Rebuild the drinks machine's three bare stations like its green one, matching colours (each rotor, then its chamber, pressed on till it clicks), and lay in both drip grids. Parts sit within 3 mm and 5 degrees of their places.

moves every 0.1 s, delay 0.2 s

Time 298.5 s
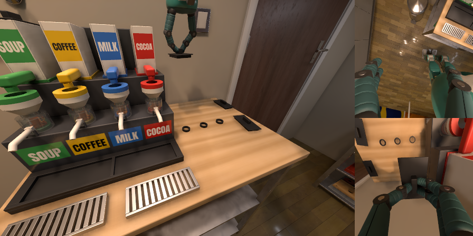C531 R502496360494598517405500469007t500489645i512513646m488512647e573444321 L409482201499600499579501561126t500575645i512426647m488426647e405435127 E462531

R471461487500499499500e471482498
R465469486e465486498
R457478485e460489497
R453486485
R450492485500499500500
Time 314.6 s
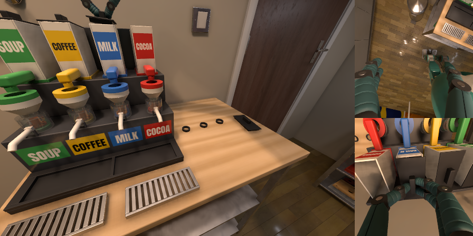C531 R453481345481597518406488468007t500485645i512509646m488509646e535438317 L409482201499600499579501561126t500575645i512426647m488426647e405434127 E462531

R500504499499500492500
R496505500499500491500
R495506501499500491500
R497506501
R498503500
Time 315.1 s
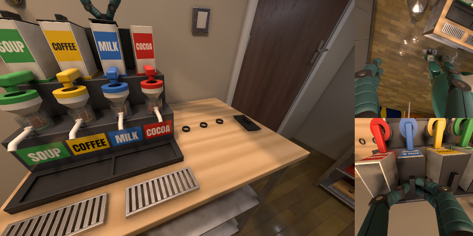C531 R453483344491598516405497468007t500485645i512509646m488509646e528439315 L409482201499600499579501561126t500575645i512426647m488426647e405434127 E462531

hold
R500501500
Rt500513495i500490496m500488495
Rt500515493i500489495m500487494
Rt500512495i500491496m500490495
Rt500504499i500497499m500497499
R500500500t500499500i500501500m500501500
R500498500t500498500i500503500m500502500
R500497500t500500499i500501500m500501500
Rt500499500i500501500m500501500
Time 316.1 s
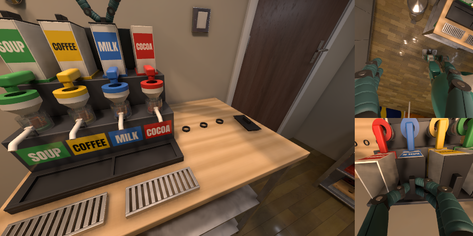C531 R453484344494599516405500468010t500484646i512510646m488510646e526439314 L409482201499600499579501561126t500575645i512426647m488426647e405434127 E462531

Rt500494500i500508500m500508500
Rt500491500i500510500m500509500
Rt500495500m500508500
Rt500499500
Rt500502500
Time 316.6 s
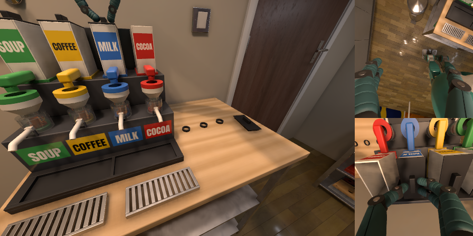C531 R453483344494599516405499468024t500477646i512518646m488518646e526439314 L409482201499600499579501561126t500575645i512426647m488426647e405434127 E462531

hold
hold
R504493499
R510486498
R520482497500502500500e520487503
R530483495500503499500t500499500i500501500m500501500
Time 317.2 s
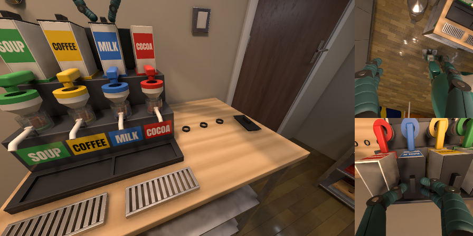C531 R453483344494599516405500468026t500478646i512521646m488521646e527438314 L409482201499600499579501561126t500575645i512426647m488426647e405434127 E462531

R542487496500504499500
R549492497500505500500
R553502499500506500500
R553511500500505500500e553502505
R551518501499505500500e551504502
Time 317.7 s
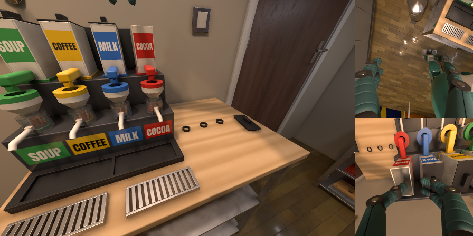C531 R474475342495598517403500474028t500477646i512522647m488521646e551433319 L409482201500600499579501561126t500575645i512426647m488426647e405434127 E462531

R549522502499505500500
R547526503499504499500
R545527504500503500500
R543531504500503500500
R542533503
